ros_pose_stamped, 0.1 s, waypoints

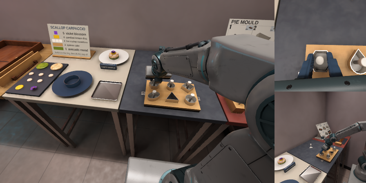R 495 124 73, 54 6 -84, 10 -100 -1, 27. Base. Camera 4 160 485, 68 8 -72, 12 -99 0
pose: {position: {x: 0.4954, y: 0.1242, z: 0.0728}, orientation: {x: -0.957, y: -0.045, z: -0.285, w: 0.019}}
gripper: {position: 0.0270}
base: {forward: 0.0000, left: 0.0000, turn_left: 0.000}

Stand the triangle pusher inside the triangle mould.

pose: {position: {x: 0.5321, y: 0.1089, z: 0.1120}, orientation: {x: -0.957, y: -0.046, z: -0.286, w: 0.015}}
gripper: {position: 0.0400}
